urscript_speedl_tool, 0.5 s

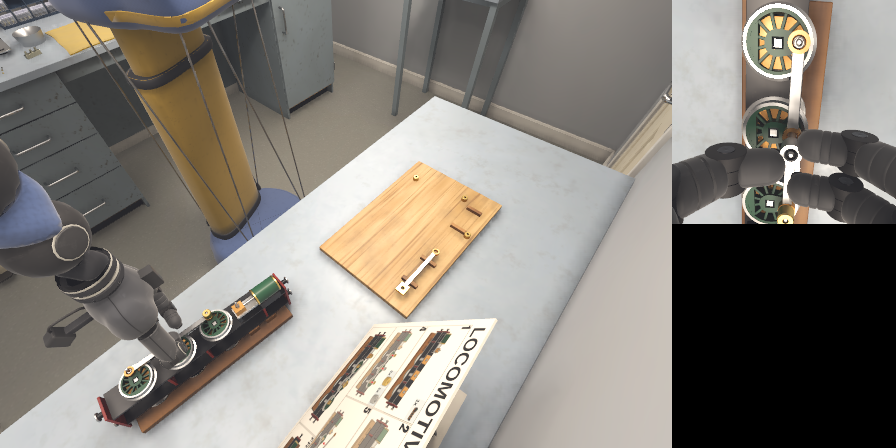R -278 522 187, 7 100 -2, -65 6 76, 4, tips 0 -11 158, 15 17 160, -15 13 158. Camera 633, -3 79 61, 100 3 0

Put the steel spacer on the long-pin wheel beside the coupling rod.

speedl(in_tool([0.001, 0.002, 0.030, 0.00, 0.00, 0.00]), a=5)
rq_move(255)
set_thumb([0.000, 0.000, 0.000])
set_index([0.000, 0.000, 0.000])
set_middle([0.000, 0.000, 0.000])
